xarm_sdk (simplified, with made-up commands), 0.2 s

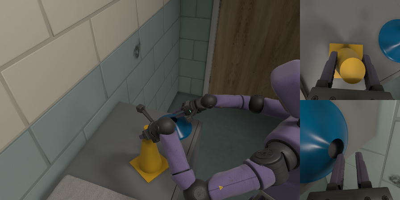R 533 107 98, 64 48 -60, 47 36 80, 18. L 449 347 192, 66 -2 -75, -3 -100 0, 41. Camera -77 691 867, 64 -45 -63, -61 -79 -5
right.set_servo_cartesian([532.9, 107.5, 97.6, 126.5, 0.1, 127.2])
right.set_gripper_position(228)
left.set_servo_cartesian([449.3, 346.9, 192.0, -179.8, -41.4, -1.6])
left.set_gripper_position(516)

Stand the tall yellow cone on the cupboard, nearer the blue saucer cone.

right.set_servo_cartesian([533.3, 107.8, 97.4, 126.5, 0.1, 127.2])
left.set_servo_cartesian([450.0, 346.7, 190.8, -179.9, -41.2, -1.6])
left.set_gripper_position(850)
